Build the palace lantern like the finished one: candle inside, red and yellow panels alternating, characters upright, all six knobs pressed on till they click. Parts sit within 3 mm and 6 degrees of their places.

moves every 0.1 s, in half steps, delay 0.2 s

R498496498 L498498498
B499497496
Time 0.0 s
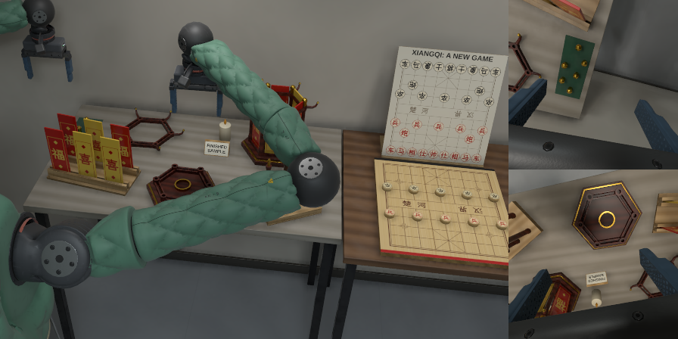C539 R473740611500600500400500507110e541712508 L359751666500600500400500507110e244712615

B496490484
R501498496 B492481469
B489473457
B486465445
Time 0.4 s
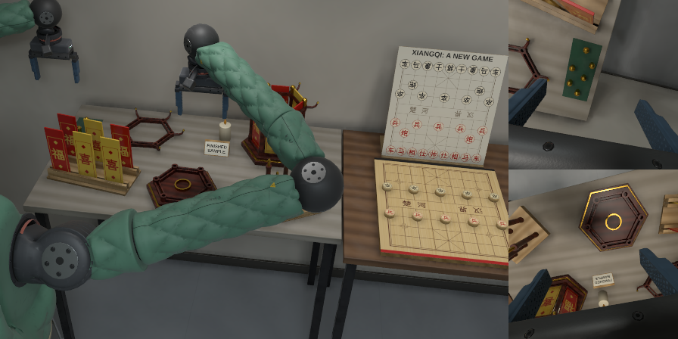C539 R480740606500600500401500510110e544712503 L368752665500600500401500510110e249712616

B483461437
B482458433
B481457431
B481458432
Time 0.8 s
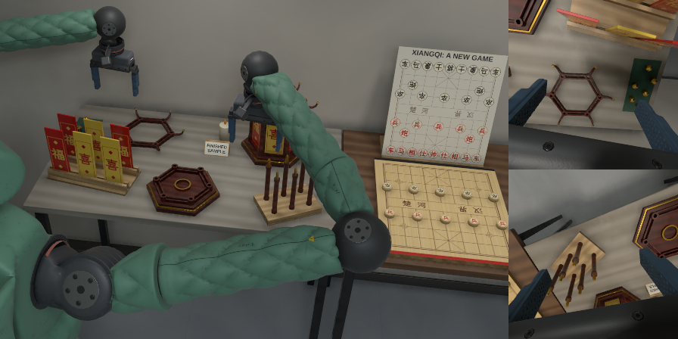C539 R518741572499600500404499528110e560712463 L418752650499600500404499527110e288711623

L494496499 B483462438
B487468448
B490476460
B494485475
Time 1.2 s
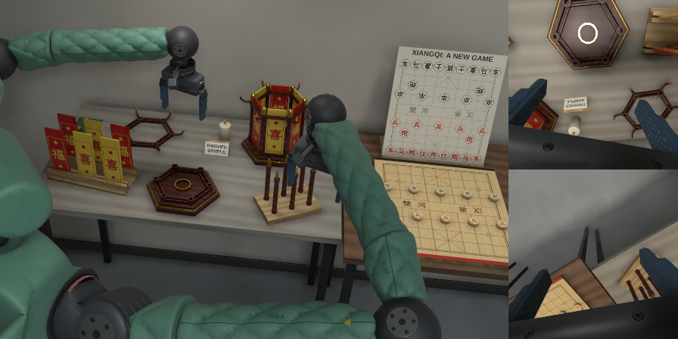C539 R550741528499600500411499546110e571712412 L467751623499600500411499546110e336711623

hold
hold
hold
hold
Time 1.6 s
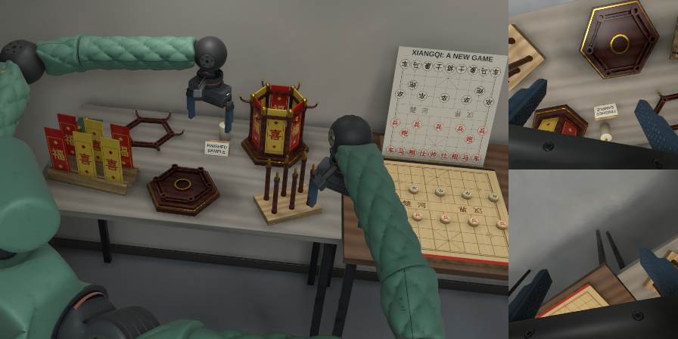C539 R558740514499600500414499551110e573711392 L481751614500600500414500551110e355712620

hold
hold
hold
hold
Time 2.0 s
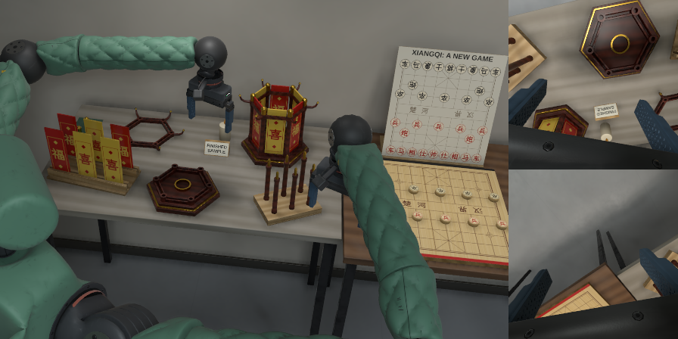C539 R559741514499600500414499551110e572712391 L482751614500600500414500551110e356711620

hold
hold
hold
Le511482494
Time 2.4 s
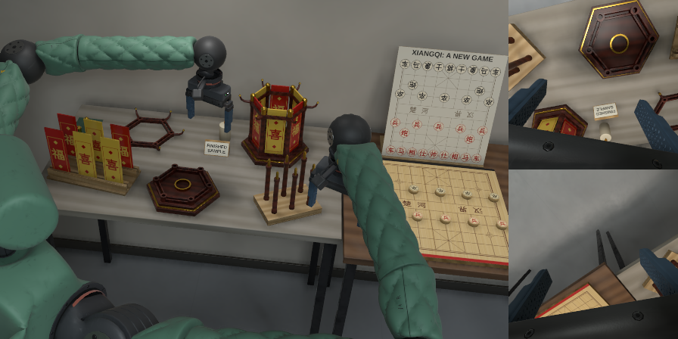C539 R558740514500600500414500551110e572712392 L481751615500600500414500551110e355712620

Le506464489
Le506460487
Le508474489
hold
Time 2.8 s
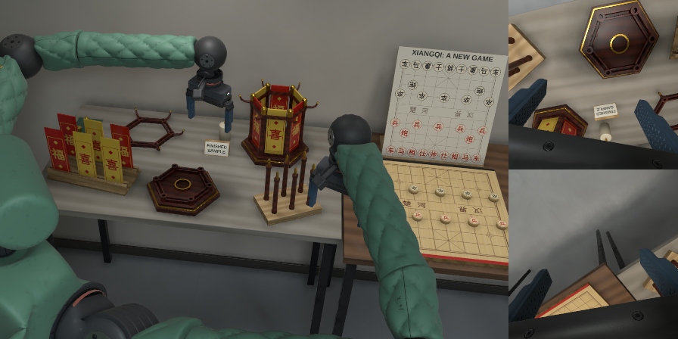C539 R558740514499600500414499551110e572712392 L481751614500600500414500551110e355707619

hold
hold
hold
hold
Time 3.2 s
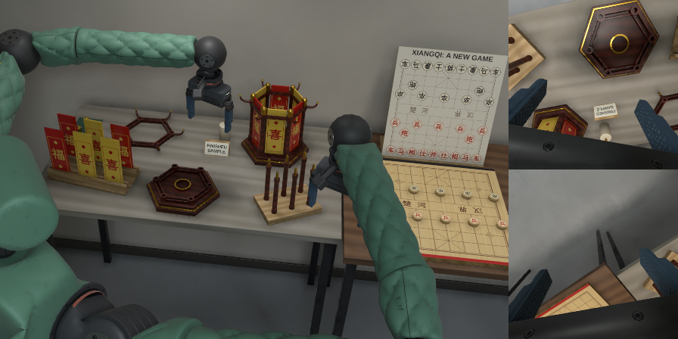C539 R558740514499600500414499551110e572712392 L481751614500600500414500551110e354703617

R485496483 L499500508500506500460
R468496464 L500504520500516500460
R450496440 L502508535500526500460
R439496428e495534459 L504512547500532500460
R446496438 L505514552500536500478
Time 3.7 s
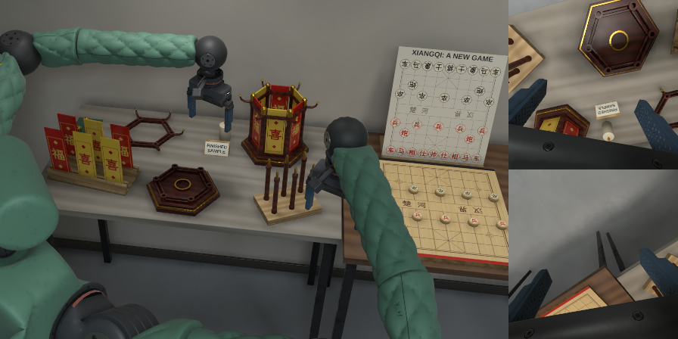C539 R555740511500600500414500551110e572714389 L482752617500600500417500556104e355704618

R463496457 L505512552500536498500
R479498478498500500500 L505516554500536498500e521526506
L505516554500536500500e524518502
L505514552500536500500
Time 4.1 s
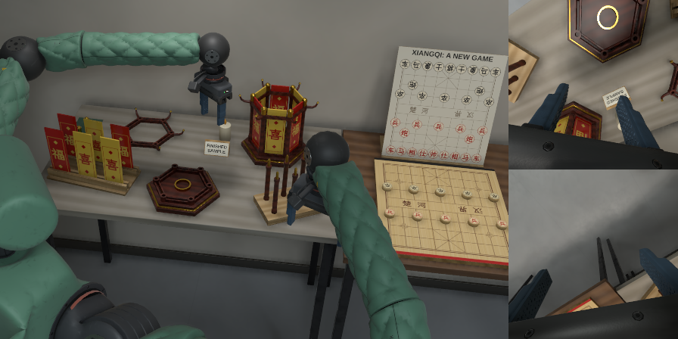C539 R545740498500600501414500551110e571722380 L483755628500600500435500576060e357709620

L505512550502538500500
L505512552502538498500
L505512552500536498500
L503514551500536500500
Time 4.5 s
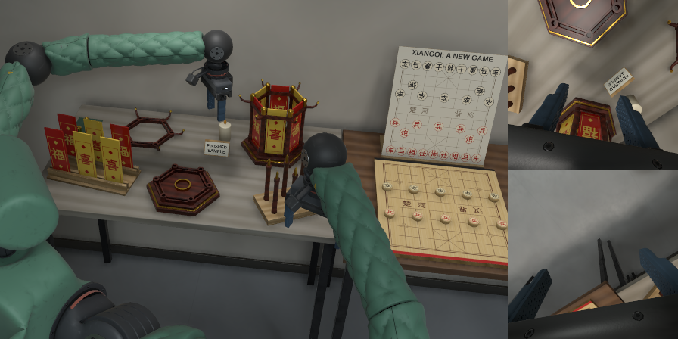C539 R544740497500600500414500551110e571722380 L485759639499600499458500591060e360713620

L505514554502538500500
L505512552502536498500e535520500
L504514549500536498500e535520500
L503512551500536500500e539518497
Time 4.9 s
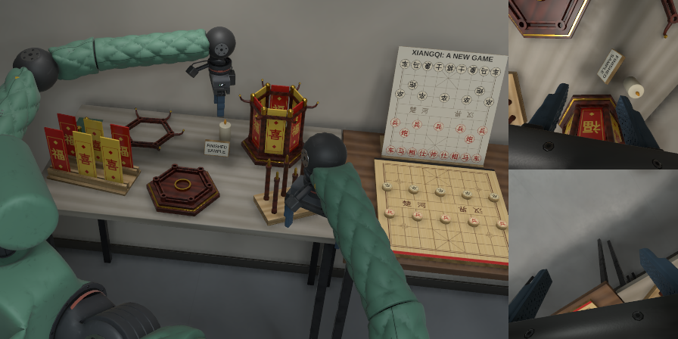C539 R544740497500600500414500551110e571722380 L487763651500600500486500599060e364718621

L505514554500538500500
L505518552502538500500
L505524550502536498500
L505534552500536498500
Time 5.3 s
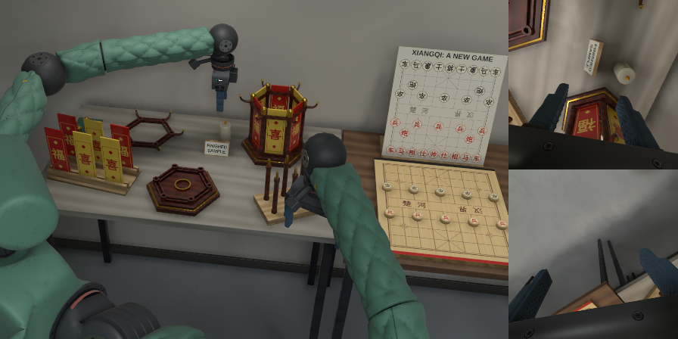C539 R544740497500600500414500551110e571722380 L488766663500600499515501599060e369721621

L504546549500534500500
L503570543502530500500e541542495
L502582533502524498500e535546498
L499572518500514500500
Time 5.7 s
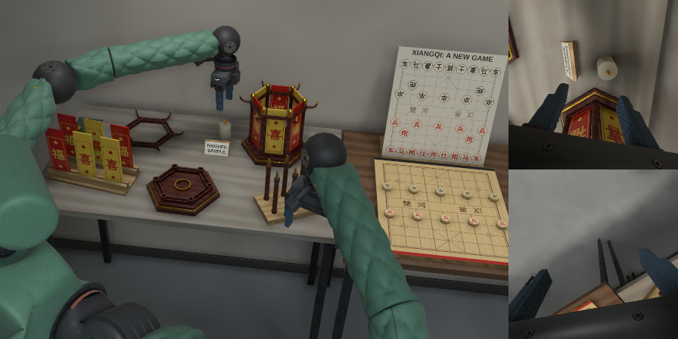C539 R544740497500600500414500551110e571722380 L490775675500600499541501591060e375727621

L499548504
L498522498
L496504497502500498500
hold
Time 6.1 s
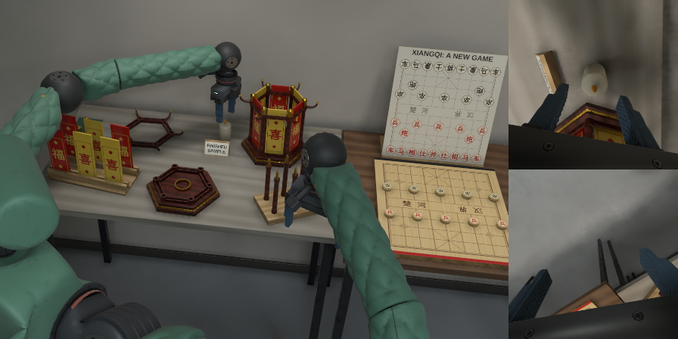C539 R544740497500600500414500551110e571722380 L491790679499600499551501586060e378735621

L498498500
hold
hold
hold
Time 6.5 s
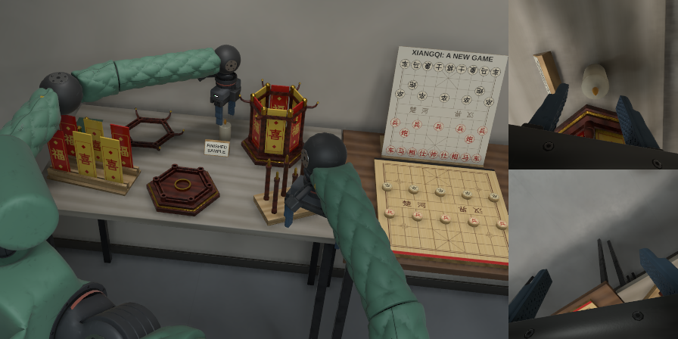C539 R544740497500600500414500551110e571722380 L491791679500600500551500586060e377735621

hold
R494494497 L496494497
R492494497 L494492497
R494494499
hold
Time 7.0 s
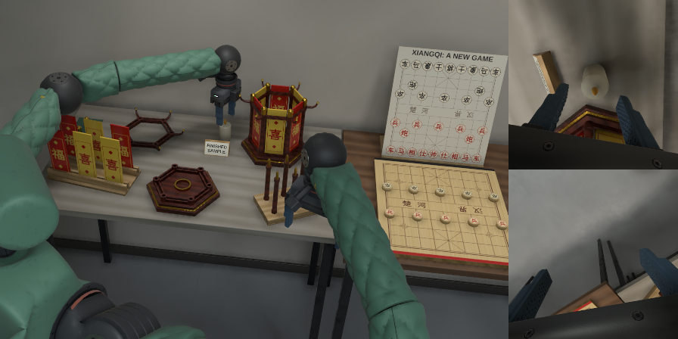C539 R544740497500600500414500551110e571722380 L491791679500600500551500586060e377735621

hold
hold
L498510500
L498526502
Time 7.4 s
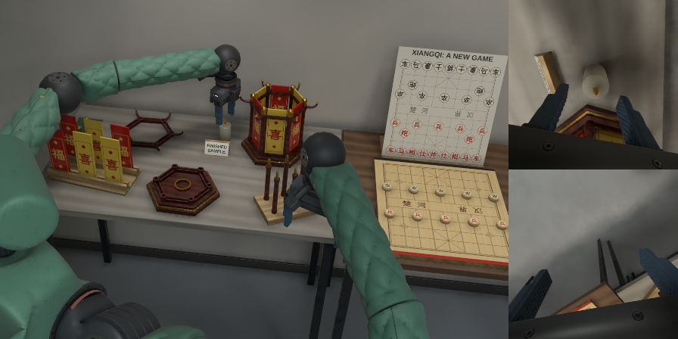C539 R544740497500600500414500551110e571722380 L490791679500600500551500586060e377735621

L497542504
L497552504e521530496
L498546502
L498530500
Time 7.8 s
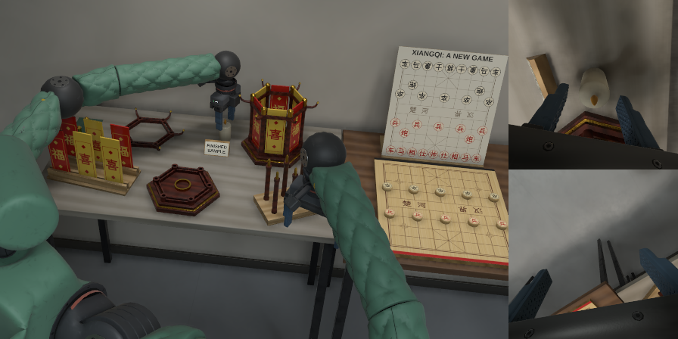C539 R544740497500600500414500551110e571722380 L490798680500600500551500586060e377738622

R496496497 L496516497
L496504497
hold
L498496500500500500470
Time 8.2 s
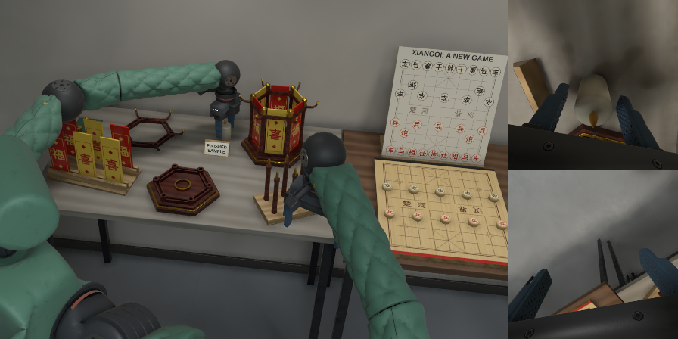C539 R544740497500600500414500551110e571722380 L490805680500600500551500586060e377741622

hold
hold
hold
hold
hold
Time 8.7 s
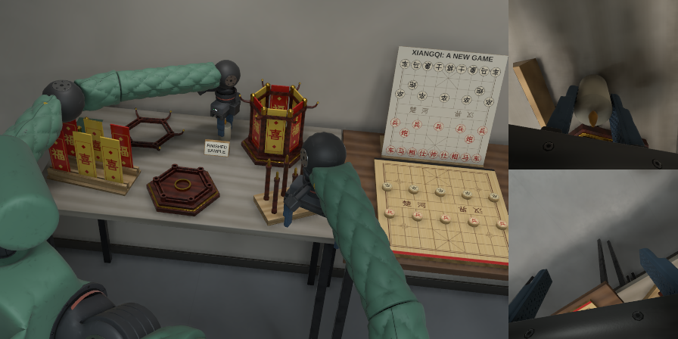C539 R544740497500600500414500551110e571722380 L491805680500600500551500586038e377742622

L496476497
L496450497500500500490
L498418500
L496396497e522456490
L491388482e509452494
